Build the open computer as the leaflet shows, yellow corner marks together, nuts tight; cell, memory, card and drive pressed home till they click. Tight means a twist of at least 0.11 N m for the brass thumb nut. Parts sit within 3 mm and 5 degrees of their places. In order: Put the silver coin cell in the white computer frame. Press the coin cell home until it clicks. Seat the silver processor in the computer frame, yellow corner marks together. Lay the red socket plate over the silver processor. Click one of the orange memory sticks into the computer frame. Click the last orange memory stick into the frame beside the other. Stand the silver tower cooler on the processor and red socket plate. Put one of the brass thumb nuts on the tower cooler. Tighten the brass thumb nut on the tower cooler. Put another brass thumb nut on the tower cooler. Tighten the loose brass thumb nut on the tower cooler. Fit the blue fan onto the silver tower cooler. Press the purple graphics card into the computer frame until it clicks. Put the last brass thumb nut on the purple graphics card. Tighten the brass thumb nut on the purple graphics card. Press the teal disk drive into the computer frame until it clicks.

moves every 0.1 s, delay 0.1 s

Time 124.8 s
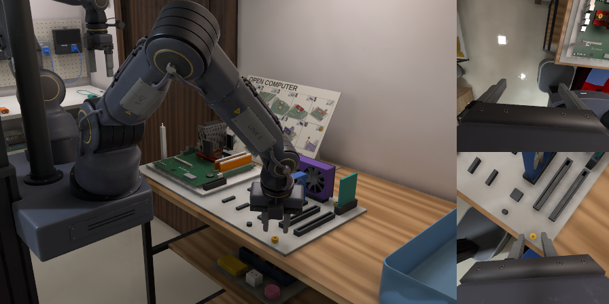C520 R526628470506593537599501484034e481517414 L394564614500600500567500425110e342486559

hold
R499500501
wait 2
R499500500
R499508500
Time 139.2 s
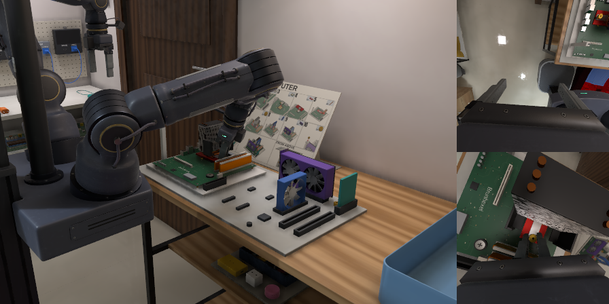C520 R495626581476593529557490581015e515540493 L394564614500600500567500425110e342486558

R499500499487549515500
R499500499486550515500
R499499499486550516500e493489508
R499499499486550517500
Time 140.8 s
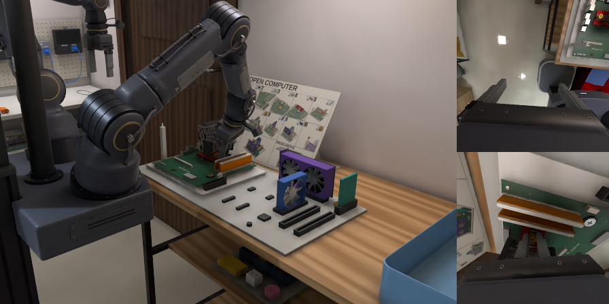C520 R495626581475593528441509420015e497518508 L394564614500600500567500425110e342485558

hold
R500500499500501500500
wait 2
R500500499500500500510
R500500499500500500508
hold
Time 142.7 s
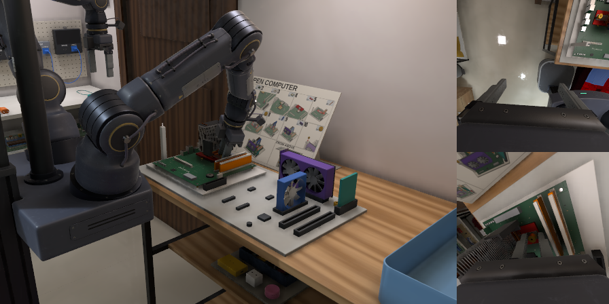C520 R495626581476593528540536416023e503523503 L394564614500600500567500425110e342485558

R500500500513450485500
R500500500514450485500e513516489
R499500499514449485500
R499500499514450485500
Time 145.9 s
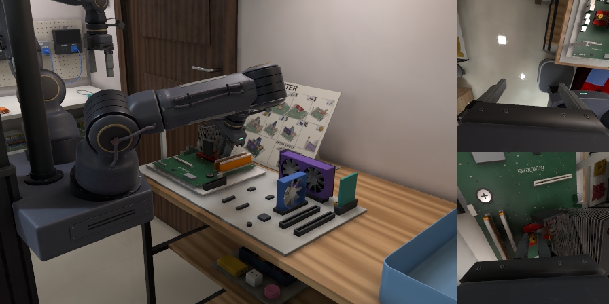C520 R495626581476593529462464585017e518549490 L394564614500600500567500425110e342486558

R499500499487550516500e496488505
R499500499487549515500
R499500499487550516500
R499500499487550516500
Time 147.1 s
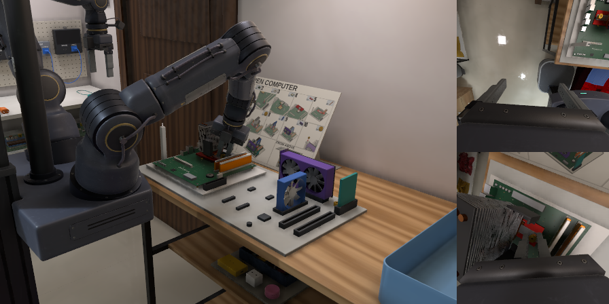C520 R495626581477593528586533462016e508529499 L394564614500600500567500425110e342485558

R499500499488550517500
R499500499487550517500
R499500499487549516500
R499500499487550516500
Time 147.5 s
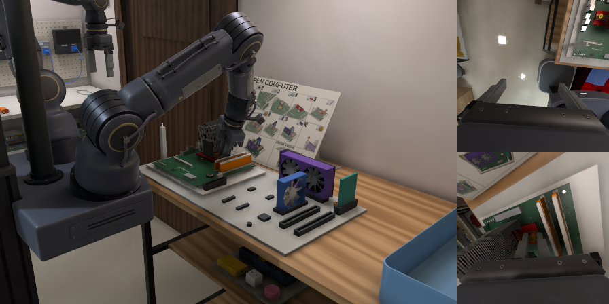C520 R495626581476593528526534410016e504524503 L394564614500600500567500425110e342486558

R499500499487550516500
R499500499487550515500
R499500499487550515500e488493510
R499500499490539512500
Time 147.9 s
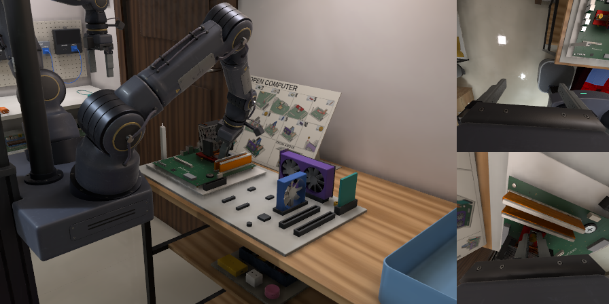C520 R495626581475593528449513415015e498519507 L394564614500600500567500425110e342486558

R499500499495518505500
R499500499499504501500
hold
hold
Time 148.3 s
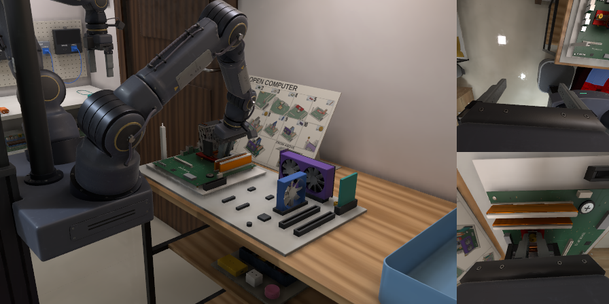C520 R495626581476593528428502430015e496518509 L394564614500600500567500425110e342486558

R499499500500499500510
R499499500500499500508
hold
hold
hold
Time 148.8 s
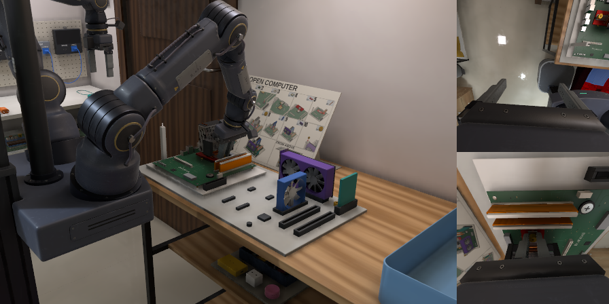C520 R495626581475593528429502430019e496518509 L394564614500600500567500425110e342486558

R500500499
hold
hold
R500499499503489497500
R500499499509469490500
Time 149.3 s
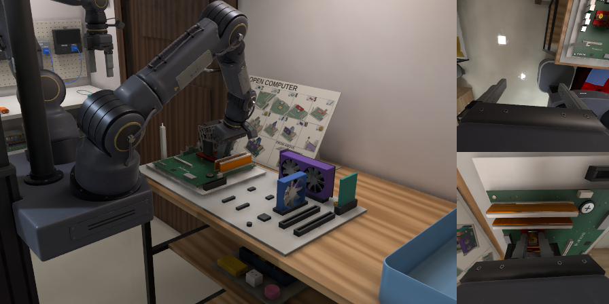C520 R495626582475593528430503428023e496518509 L394564614500600500567500425110e342486558

R500499499512455486500
R501499500514450485500
R501499501514450485500
R500498502514450484500e515513489
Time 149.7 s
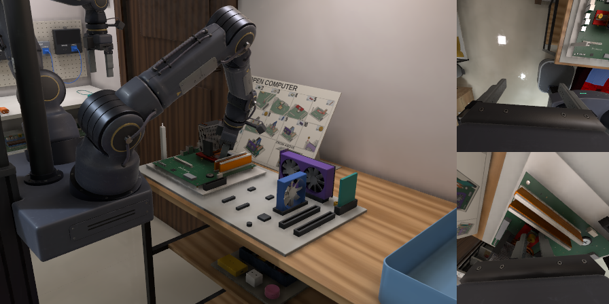C520 R495626581475593527492526404025e500521506 L394564614500600500566500425110e342486558

R501499502515451484500
R500501500514449485500
R500500499514449485500
R500500500514449485500
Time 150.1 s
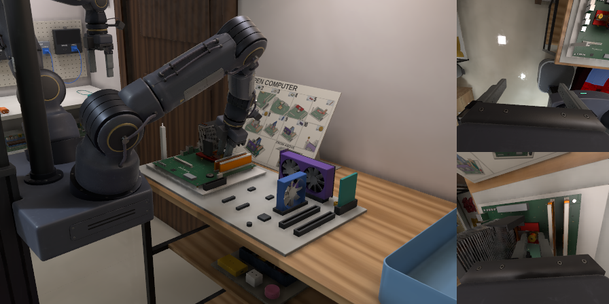C520 R495626581476593528566537434023e506526501 L394564614500600500567500425110e342485559

R499500500513451485500
R499500500514451485500
R499500500514450485500
R499500500513451485500e510517492
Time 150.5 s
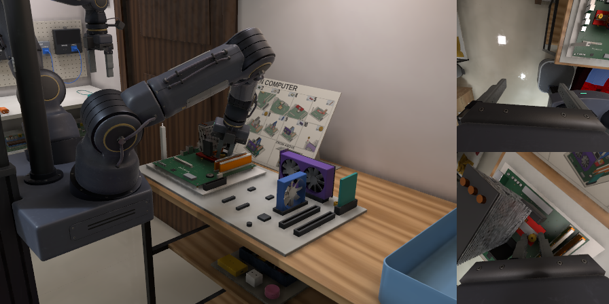C520 R495626581476593528597524506023e510532497 L394564614500600500567500425110e342486558

R499499500513451485500
R500500500514450485500
R500500500514450485500
R499499499514450484500
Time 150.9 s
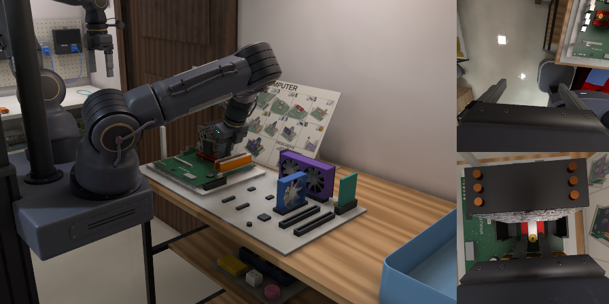C520 R495626581476593528567495574023e514539494 L394564614500600500567500425110e342485558

R500499500514451484500e506516494
R501499501514450485500
R500499502514451485500
R499500501513450485500
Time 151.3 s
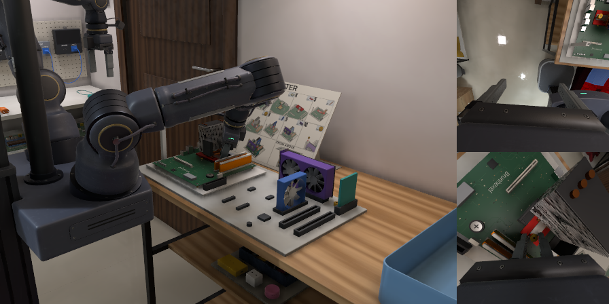C520 R495626581475593529495469595023e517546491 L394564614500600500567500425110e342485558

R499500499513450484500e504516496
R499500499514451485500
R499500499514449485500
R500500500513451485500
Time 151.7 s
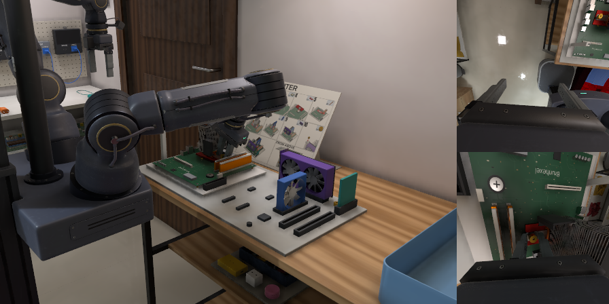C520 R495626581475593528426463556023e519552489 L394564614500600500567500425110e342485558

R500500500511462488500e502512497
R499500500506481494500
hold
hold
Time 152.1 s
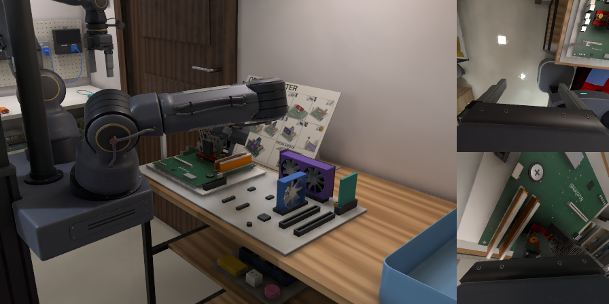C520 R495626581476593529405471513023e519556488 L394564614500600500567500425110e342485558

R499500500500500500477
hold
hold
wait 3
R499500500497512504500
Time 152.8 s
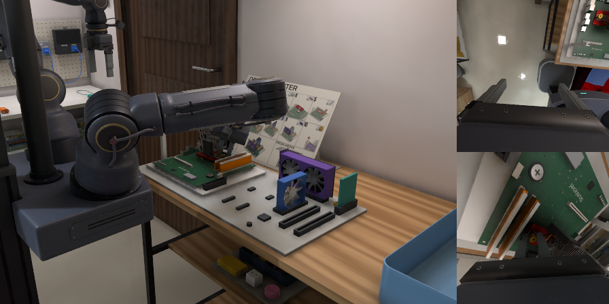C520 R495626581476593529405471513017e519556488 L394564614500600500567500425110e342485558

R499500500492532510500
R499500499489546514500
R499500499488550516500e498490502
R499500499487550516500
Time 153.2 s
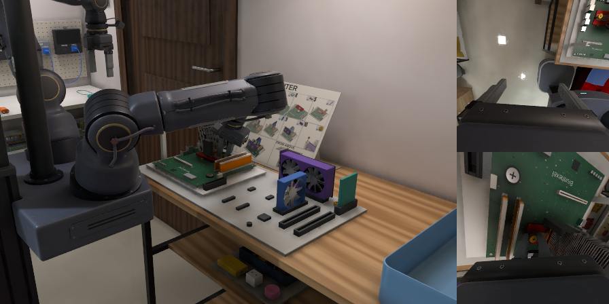C520 R495626581477593529422464552017e519552489 L394564614500600500567500425110e342485558

R499500499487550516500
R499500499487549516500e497489504
R499500499487549516500
R499500499487550515500
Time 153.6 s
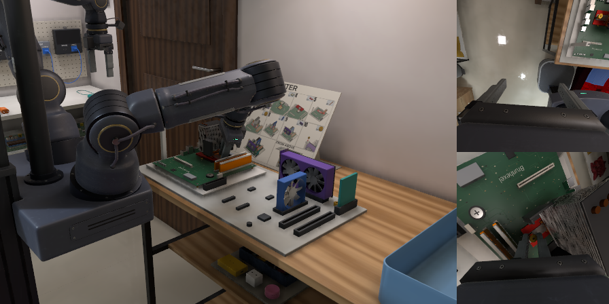C520 R495626581476593529490468594016e517547491 L394564614500600500567500425110e342486558

R499500499486550515500e495487506
R499500499486550516500
R499500499487550515500
R499500499487549514500
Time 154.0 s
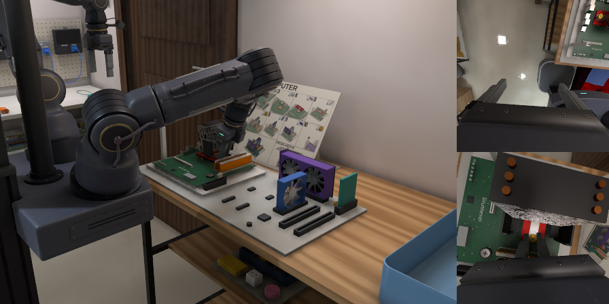C520 R495626581475593528564494577015e515541493 L394564614500600500567500425110e342485558

R499499499486550516500
R499500499486550517500e493490507
R499500499486551518500
R499500499487550517500
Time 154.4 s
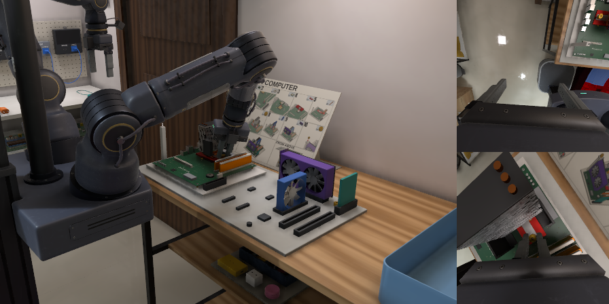C520 R495626581477593529597520512016e511533496 L394564614500600500567500425110e342486558

R499500499487551517500
R499500499487550517500
R499500499487550517500
R499500499487550516500e492491508
